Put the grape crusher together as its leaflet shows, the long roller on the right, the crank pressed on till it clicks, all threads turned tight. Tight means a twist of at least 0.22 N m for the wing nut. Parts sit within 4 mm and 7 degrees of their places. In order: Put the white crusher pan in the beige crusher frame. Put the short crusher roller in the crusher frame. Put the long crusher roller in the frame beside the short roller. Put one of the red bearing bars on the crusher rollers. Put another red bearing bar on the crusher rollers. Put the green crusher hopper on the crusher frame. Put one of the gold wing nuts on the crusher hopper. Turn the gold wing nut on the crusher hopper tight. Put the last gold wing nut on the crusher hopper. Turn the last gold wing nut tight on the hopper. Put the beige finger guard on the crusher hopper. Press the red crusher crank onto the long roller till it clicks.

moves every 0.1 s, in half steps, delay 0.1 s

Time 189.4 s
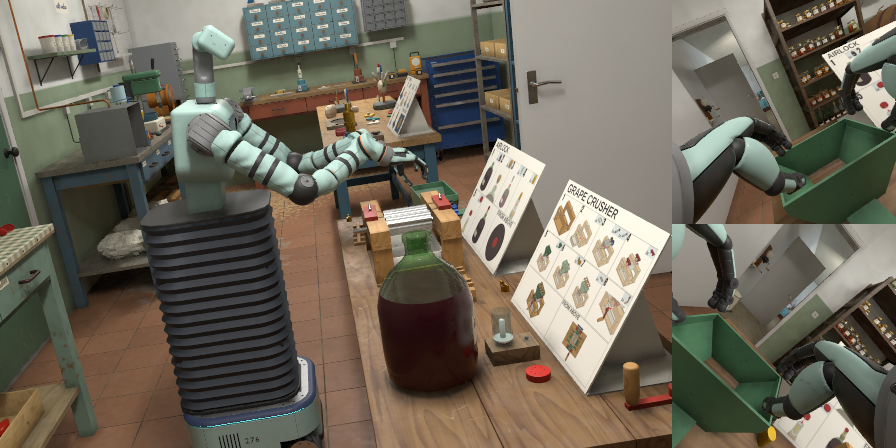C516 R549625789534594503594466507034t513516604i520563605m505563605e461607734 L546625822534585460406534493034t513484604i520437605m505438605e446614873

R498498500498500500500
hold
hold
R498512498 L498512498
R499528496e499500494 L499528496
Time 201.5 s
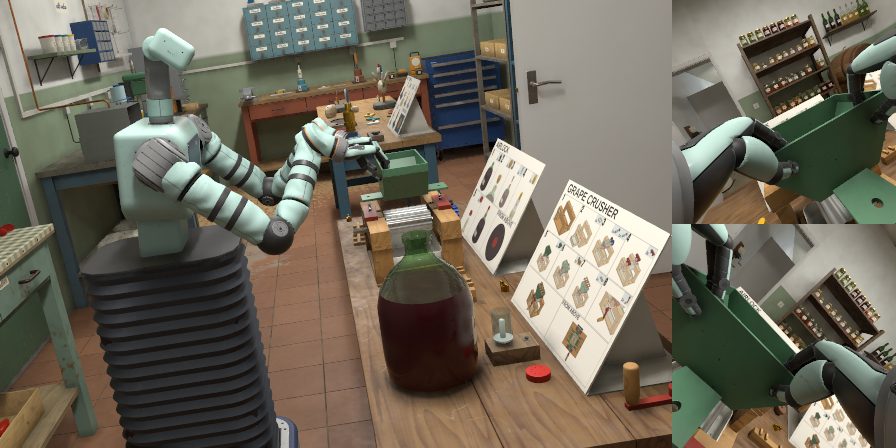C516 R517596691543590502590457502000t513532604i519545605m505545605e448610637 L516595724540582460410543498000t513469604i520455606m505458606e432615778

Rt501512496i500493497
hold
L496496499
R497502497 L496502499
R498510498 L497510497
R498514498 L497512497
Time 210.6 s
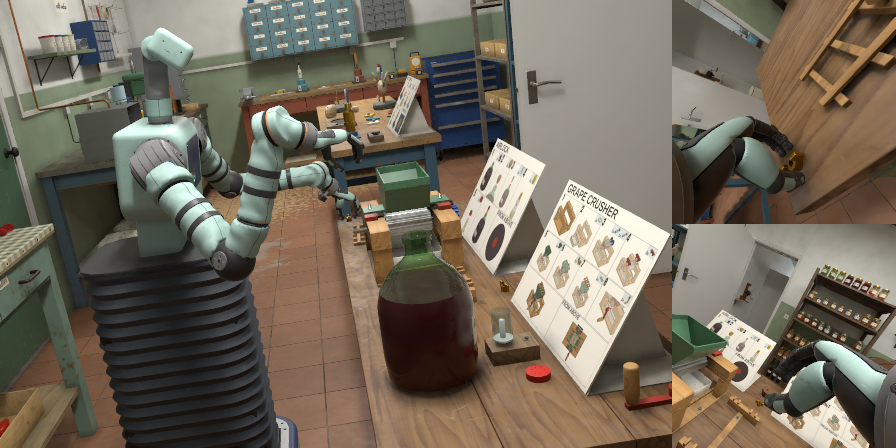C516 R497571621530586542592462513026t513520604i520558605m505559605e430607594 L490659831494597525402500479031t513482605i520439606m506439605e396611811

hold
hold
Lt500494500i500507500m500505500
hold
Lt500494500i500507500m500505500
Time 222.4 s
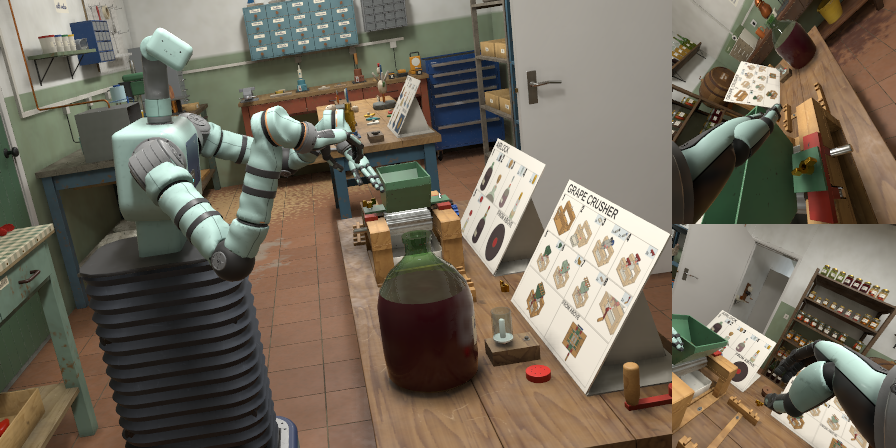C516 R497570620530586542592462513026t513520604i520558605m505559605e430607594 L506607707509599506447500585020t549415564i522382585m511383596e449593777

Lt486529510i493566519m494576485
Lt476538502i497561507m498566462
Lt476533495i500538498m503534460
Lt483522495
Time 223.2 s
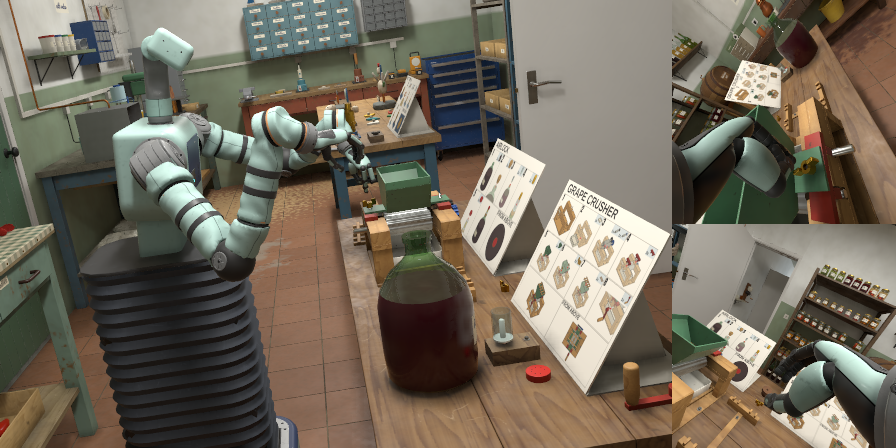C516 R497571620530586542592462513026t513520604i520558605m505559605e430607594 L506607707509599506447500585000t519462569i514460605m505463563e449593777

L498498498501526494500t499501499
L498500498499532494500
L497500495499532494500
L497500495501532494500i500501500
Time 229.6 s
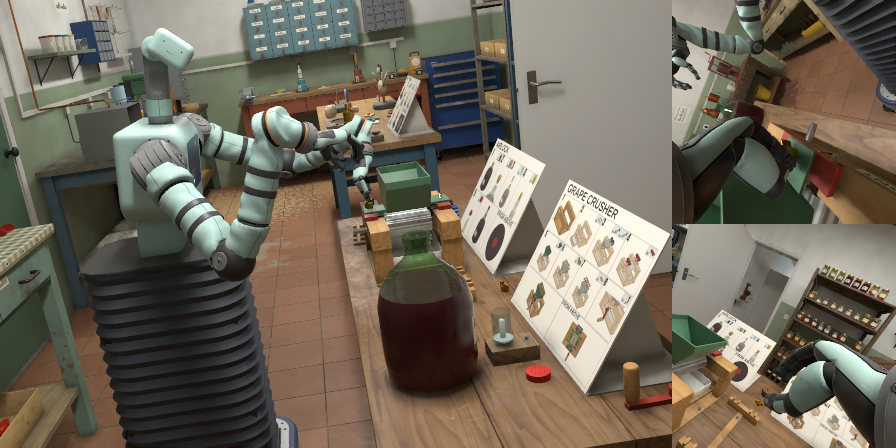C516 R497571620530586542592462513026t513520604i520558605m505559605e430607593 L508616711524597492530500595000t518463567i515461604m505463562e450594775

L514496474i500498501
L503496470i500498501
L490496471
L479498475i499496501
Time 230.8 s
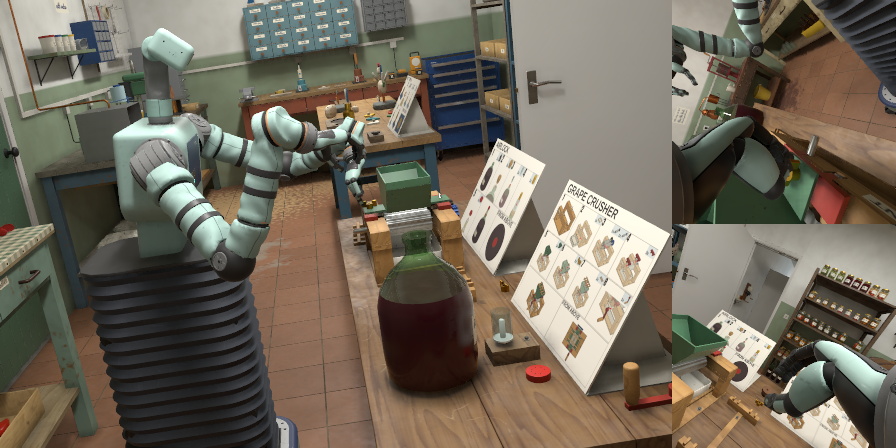C516 R497571620530586542592462513026t513520604i520558605m505559605e430607593 L503615709525597492530500595000t518463567i513453606m505463562e448596776

L523498517i501505499
L529498509
L530498496i500502499
L526498483i500503499
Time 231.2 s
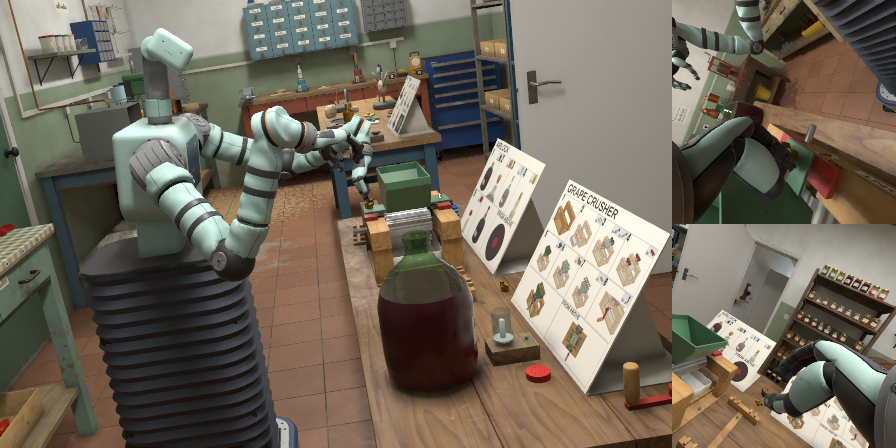C516 R497570620530586542592462513026t513520604i520558605m505559605e430607593 L508616712524597492530500595000t518463567i514458605m505463562e449594775

L516496475
L503496468i500501500
L491496469i500499500
L479496475i499496501
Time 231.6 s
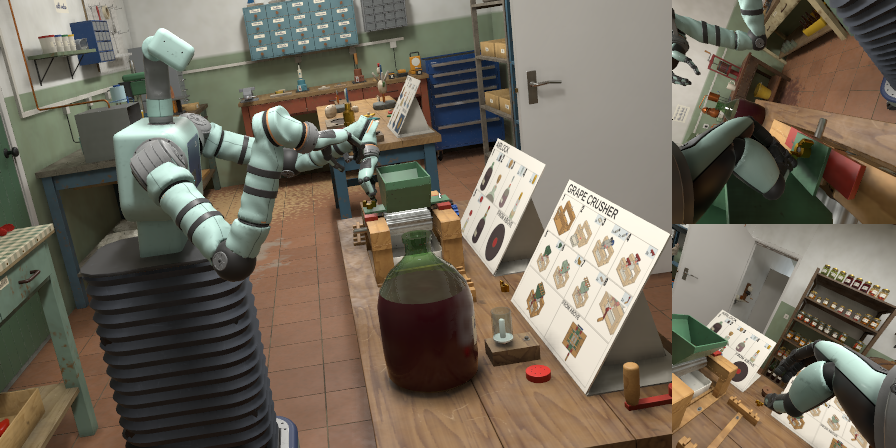C516 R498571620530586542592462513026t513520604i520558605m505559605e431607593 L511616706524597493530500595000t518463567i515465602m505463562e452592770

L469496483i498493502
L465498492i498493502
L468498505i498493502
L474498517i499497501
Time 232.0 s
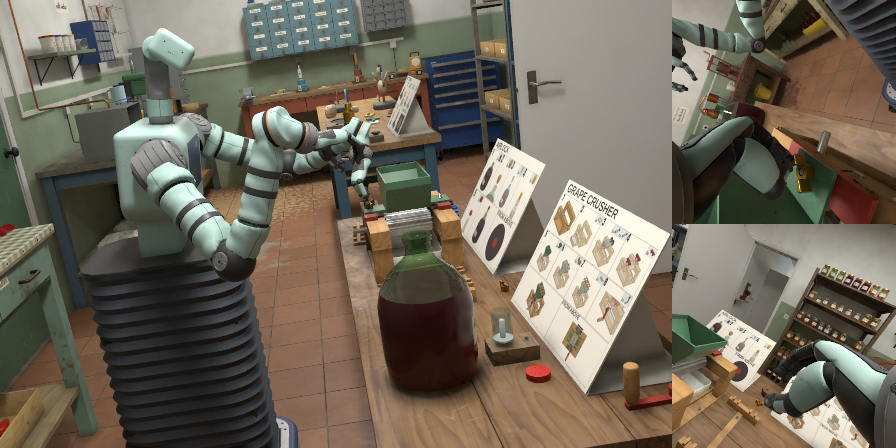C516 R497571620530586542592462513026t513520604i520558605m505559605e430607593 L506616703525597493530500595000t518463568i515461604m505463562e451594770

L483498523i499497501
L490498524i499497501
L497498522i499499500
L500498518
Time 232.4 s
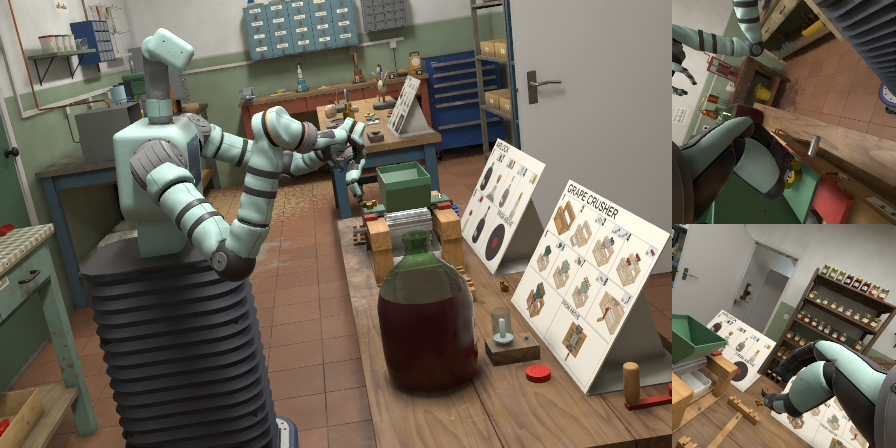C516 R497571620530586542592462513026t513520604i520558605m505559605e430607593 L503616707525597493530500595000t518463567i514455606m505463562e448596775

L502498517i500504499
L505498515i501506498
Li501507498
hold
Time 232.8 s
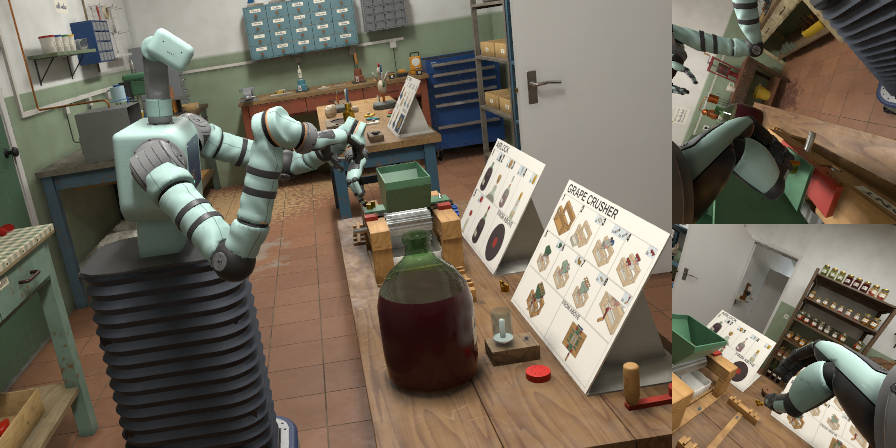C516 R497571620530586542592462513026t513520604i520558605m505559605e430607593 L504616710524597492530500595000t518463567i514455606m505463562e448596777

L499496504i501507498
L499496504
Li501506498
hold
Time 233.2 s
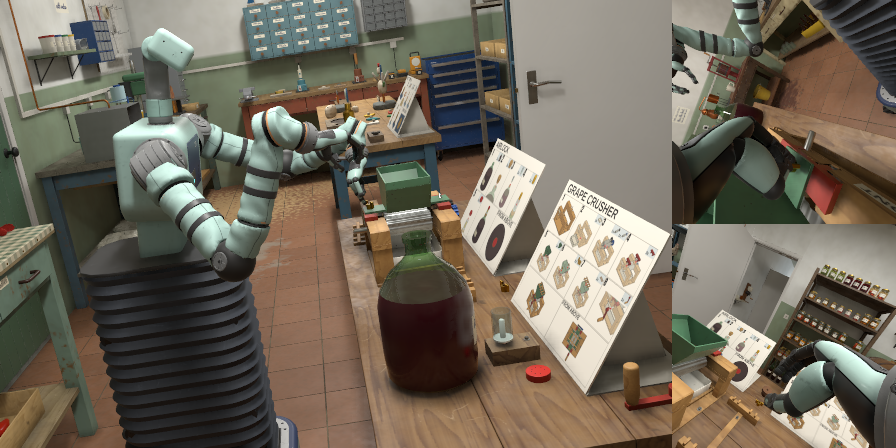C516 R497571620530586542592462513026t513520604i520558605m505559605e430607593 L504616710524597492530500595000t518463567i514458605m505463562e448595777

L503498505
L506498508
L508496508
L509496506
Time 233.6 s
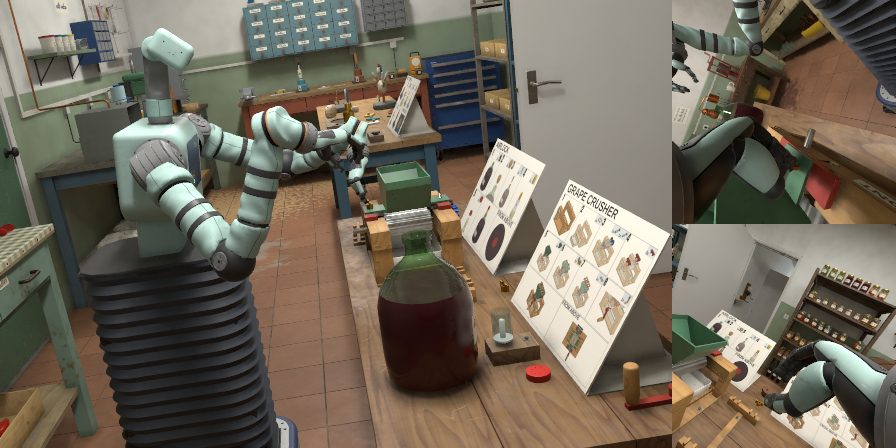C516 R497571620530586542592462513026t513520604i520558605m505559605e430607593 L505616711524597493530500595000t518463567i515462604m505463562e448595777

hold
hold
L503496503
L508498502
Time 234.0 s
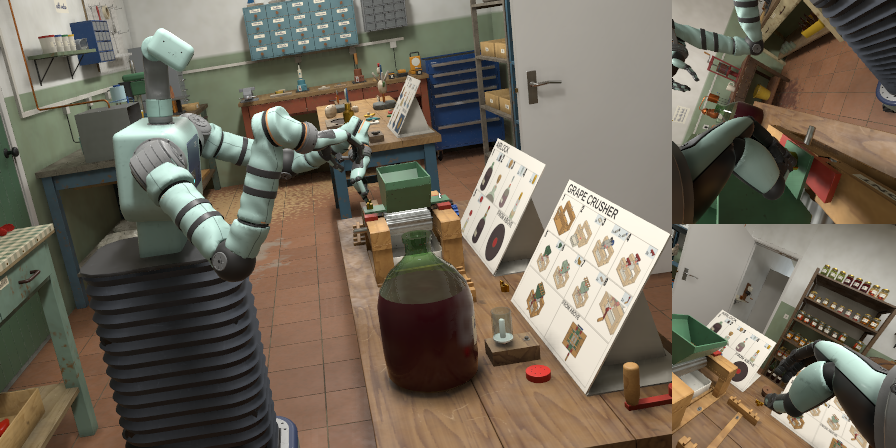C516 R497571620530586542592462513026t513520604i520558605m505559605e430607593 L506616712524597493530500595000t518463568i515462604m505463562e449595776

L510498500
L511498498
Li500499500
hold
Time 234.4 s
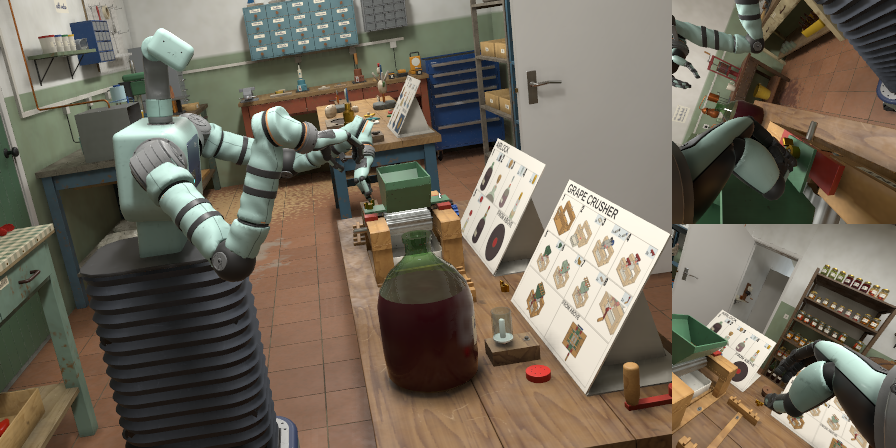C516 R497571620530586542592462513026t513520604i520558605m505559605e430607593 L509616711524597493530500595000t518463568i515463603m505463562e450593775

L498496502
Li499497501
hold
L500496498i499496501
L505496495i499496501
L508496494i498493502
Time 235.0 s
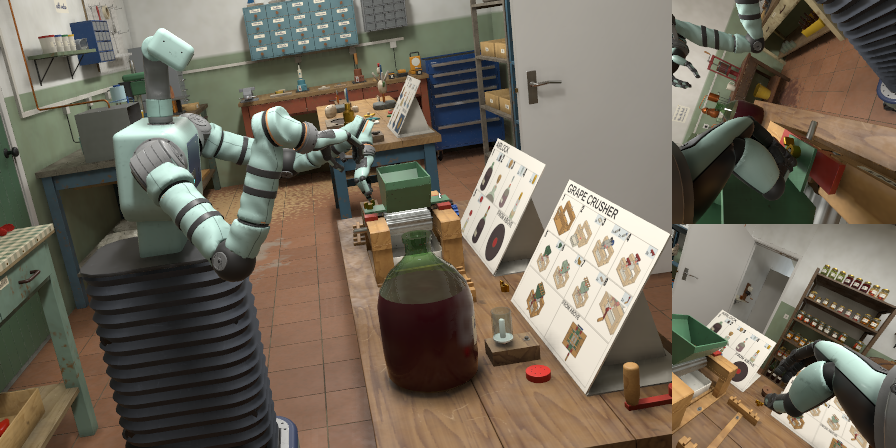C516 R497571620530586542592462513026t513520604i520558605m505559605e430607593 L509616711524597493530500595000t518464568i515463604m505463562e450593774

L506496491
L503498495i498492502
Li499494501
hold
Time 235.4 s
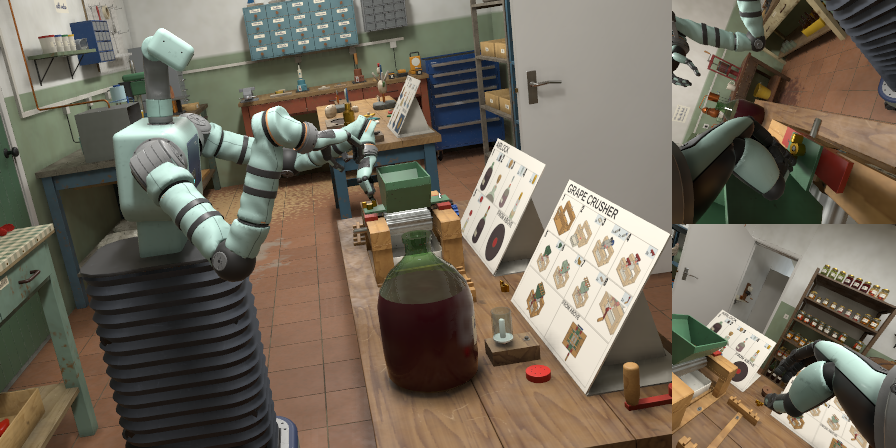C516 R497571620530586542592462513026t513520604i520558605m505559605e430607593 L511616710524597493530500595000t518463568i515461604m505463562e451592772

Li498494501
Li498493501
L499496496
L500496492
L500498490
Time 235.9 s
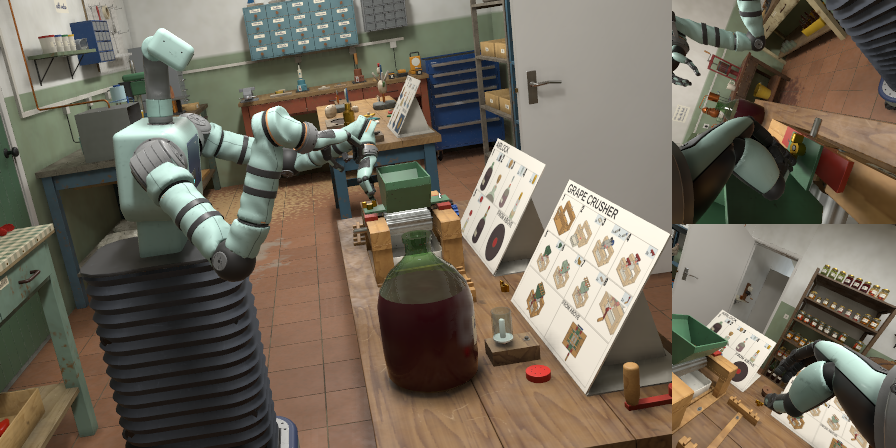C516 R497571620530586542592462513026t513520604i520558605m505559605e430607593 L511616709524597493530500595000t518463568i515461604m505463562e451592772

L500498490i498492502
L500496492i498492502
Li498492502
hold
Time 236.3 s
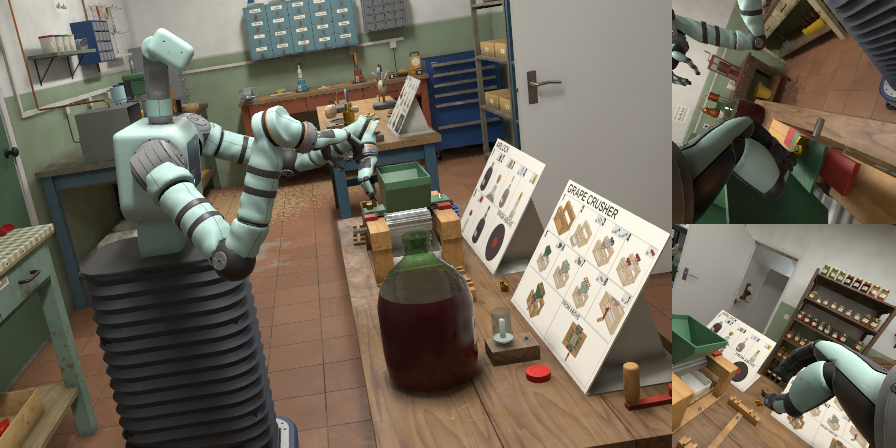C516 R497570621530586542592462513026t513520604i520558605m505559605e430607593 L511616708524597493530500595000t518463568i515462604m505463562e452592771

Li498491502
L497498495i498491502
L497498493i498490502
L496498491i498490502
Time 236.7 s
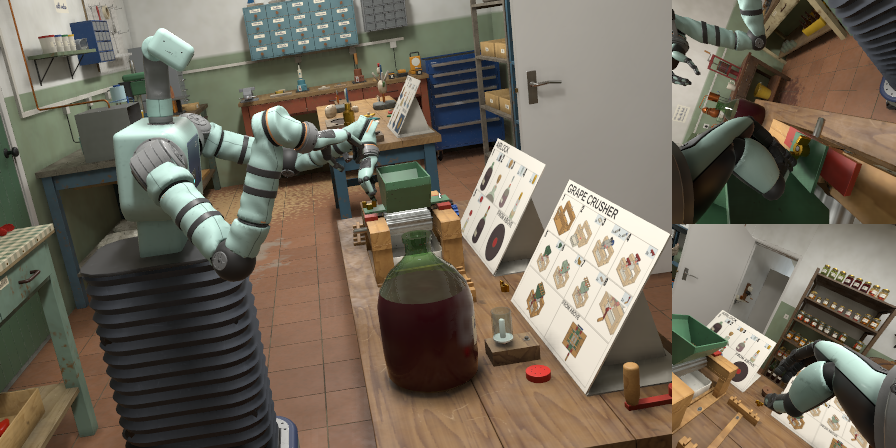C516 R497570621530586542592462513026t513520604i520558605m505559605e430607593 L511616708524597493530500595000t518463568i515463604m505463562e452592771

L496498491i498489502
Li498488502
hold
Li497487503
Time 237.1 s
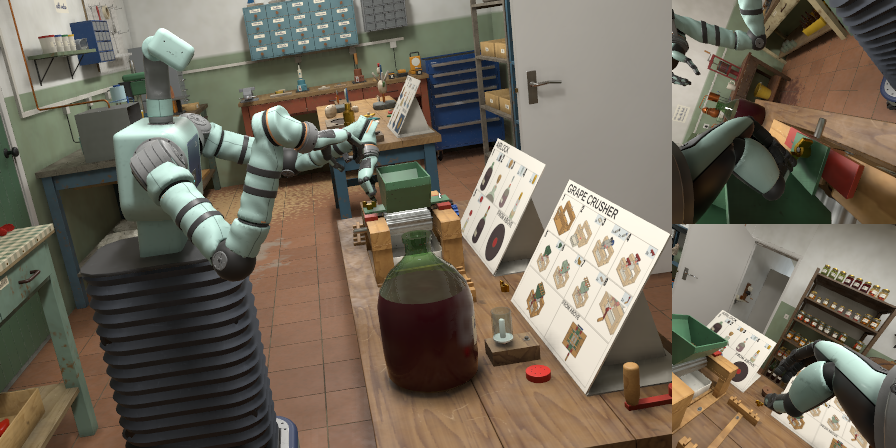C516 R497571621530586542592462513026t513520604i520558605m505559605e430607593 L511616707524597493530500595000t518463568i515463603m505463562e452592770

Li497486503
Re480486469 Li497485503
Re457468435 Li497484503
Re451454427 Li497484503
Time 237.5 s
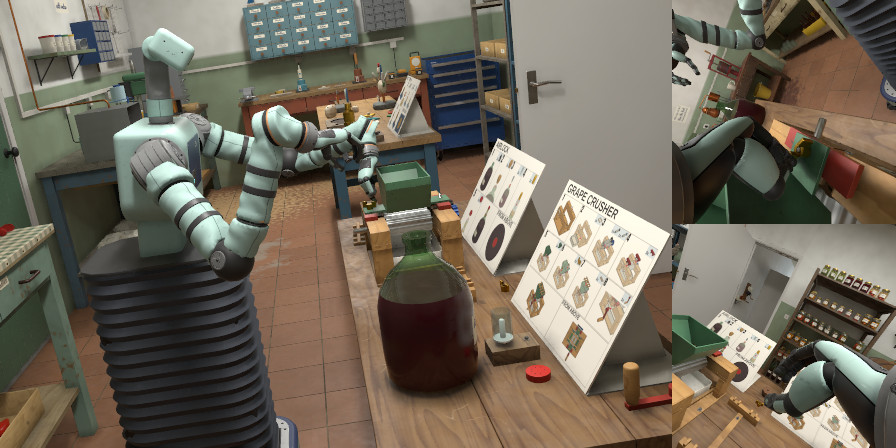C516 R497570621529586541592462513026t513520604i520558605m505559605e428606590 L511616707524597492530500595000t518463568i515463604m505463562e452592770

Re450446431 Li497484503
Re451438436 Li497484503
Re451432442 Li497484503
Re458430452
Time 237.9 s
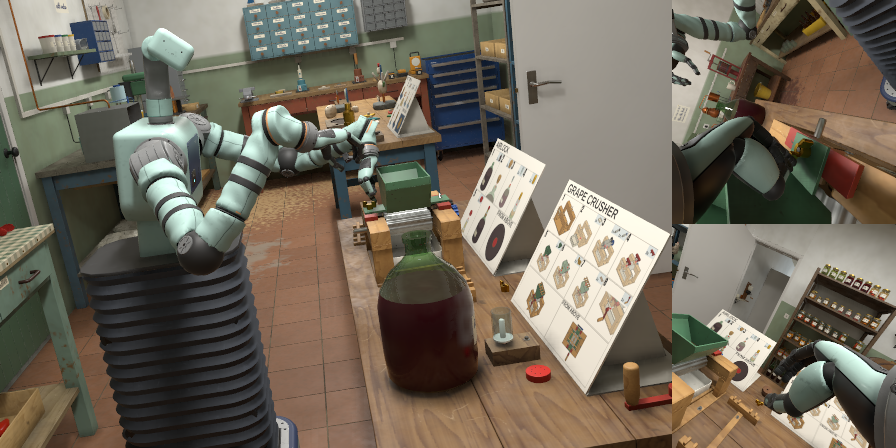C516 R497571621529586541592463513026t513520604i520558605m505559605e417594575 L511616707524597492530500595000t518463568i515462604m505463562e452592770

Re474450472 Li497484503
hold
Li497484503
hold
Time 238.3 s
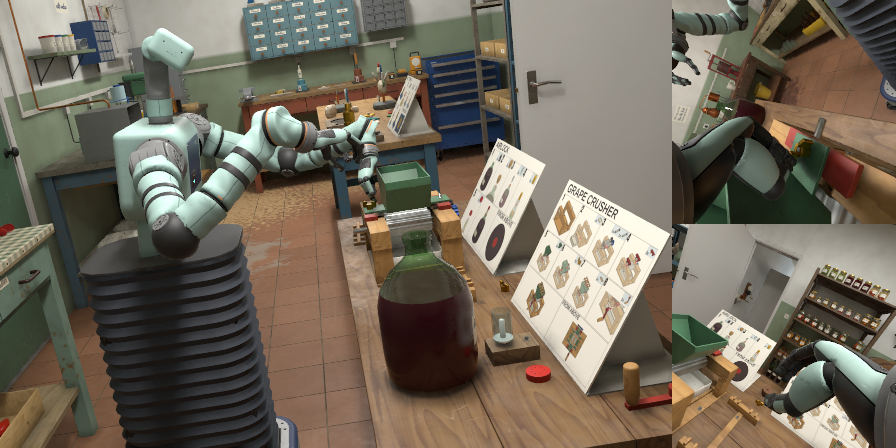C516 R497570621529586541592462513026t513520604i520558605m505559605e410583568 L511616707525597493530500595000t518463568i515462604m505463562e452592770

hold
R495506487500502502500t500498500i500502500m500502500 L494494501
R494518474499506506500 L492488506
R491532459497510512500t500498500 L491468504498500500500i497484502
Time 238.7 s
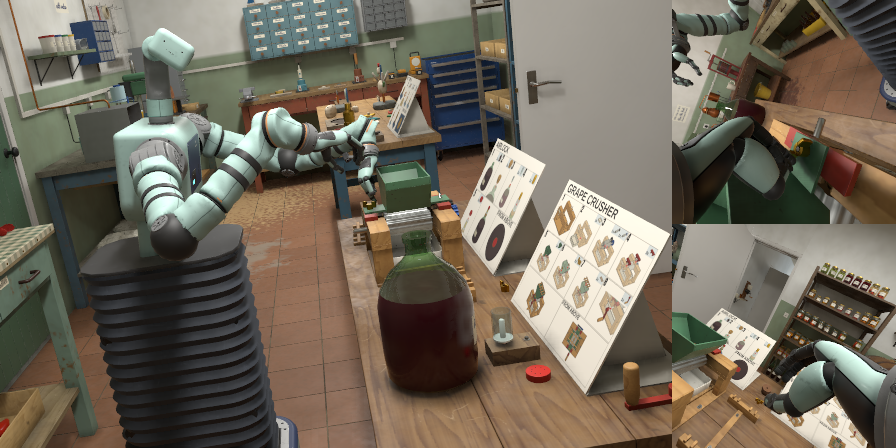C516 R497572619529587541592464512027t513520604i520559605m505559605e409584568 L511616708524597493530500595000t518463568i514459605m505463562e452592771

R488542446497514516500 L491446504498498500500i497486502e507484504
R485550437495516515500 L487440520493488503500i498489501
R486556433494516517500e472510498 L487446540488474506500i501505499
R490556436494518519500e476508499 L485456560484464509500i501508498
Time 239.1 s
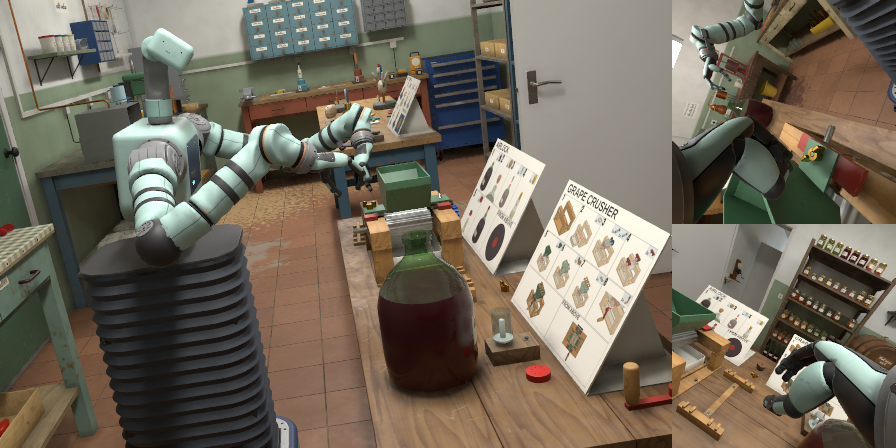C516 R495583605523590536597474502029t513518604i520560605m505560605e402585566 L509605711524597491523504597000t518463567i513449607m505463562e452590774

R490556436494518519500e478502497 L480462571479458510500i501509498
R489556432494518519500e480502498 L477464575477454509500i501505499
R487556431494518519500 L476464572477454509500
R488554436494516517500 L476464572477454509500i500501500
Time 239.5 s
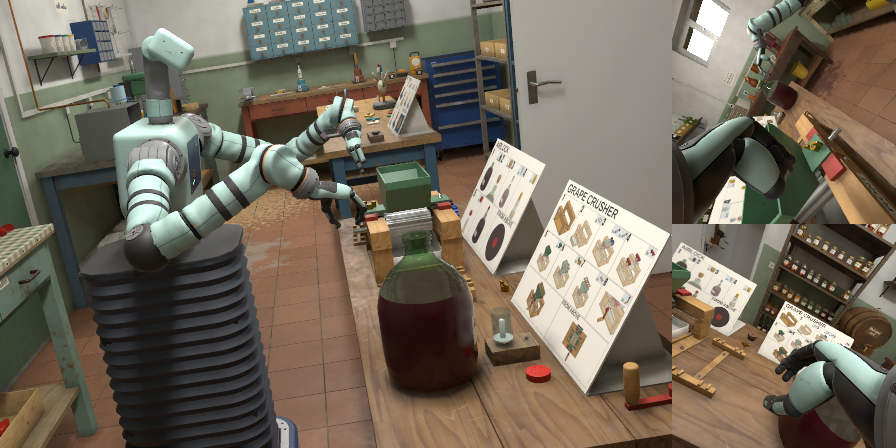C516 R492597590514594530599489490029t513518604i520560605m505560605e396586566 L505597726522596483489519598000t518463567i514459605m505463562e444593790

R490548442492514517500 L476464572477454511500
R493534457493512513500 L478466573477456511500
R494522474496508507500 L478466573479456510500e446506547
R496508489 L477466575479454510500
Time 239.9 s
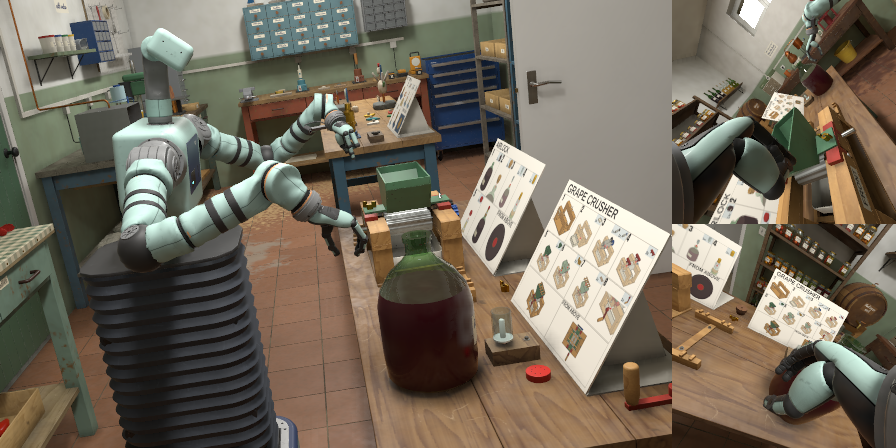C516 R490607578506596526598499480029t513518604i520560605m505560605e394586565 L500589742522594475455533583000t518463567i515460604m505463562e432594804

L477466575477454509500
R498496502 L476464572479456510500
L476464570479456510500
L476466570479454510500e445488533
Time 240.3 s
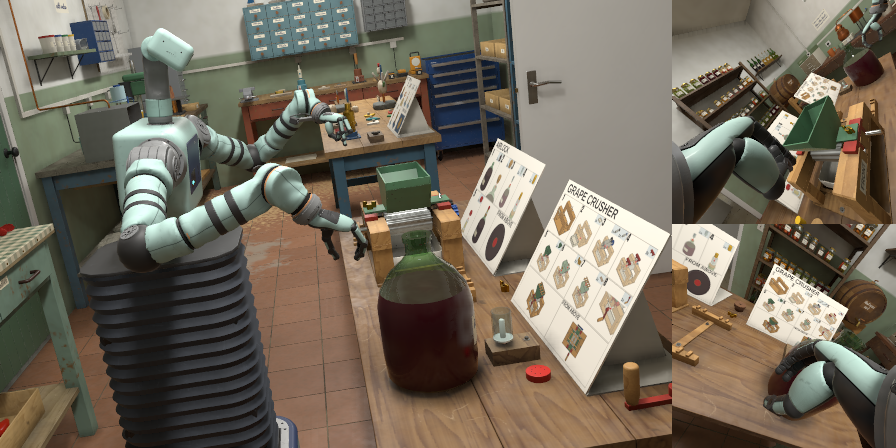C516 R490608577506596526598500480029t513518604i520560605m505560605e394586565 L496581758525591468427540555000t518463567i515461604m505463562e419593815

L476466572479454510500e446488529
L476466570479456510500e451482528
L477468565479458510500e455478525
L482474551484466507500
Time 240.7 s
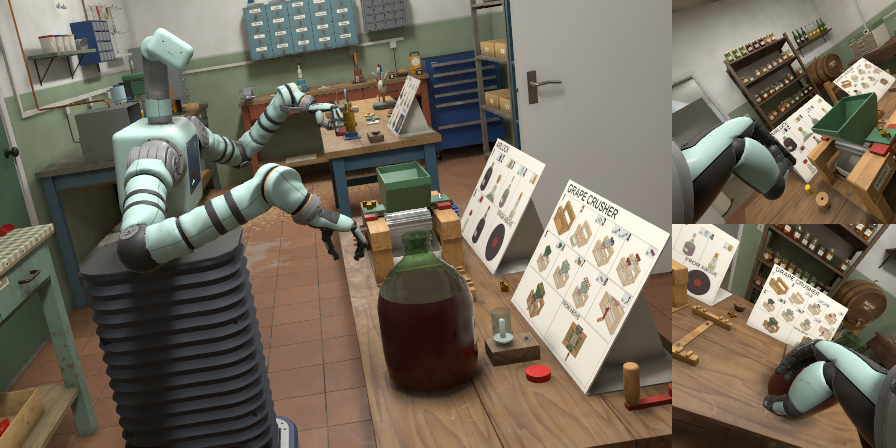C516 R490608577506596526598500480029t513518604i520560605m505560605e394586565 L491574773531588463410540520000t518463567i515461604m505463562e406590822

L488482536490476506500
L492490519495488503500
hold
hold
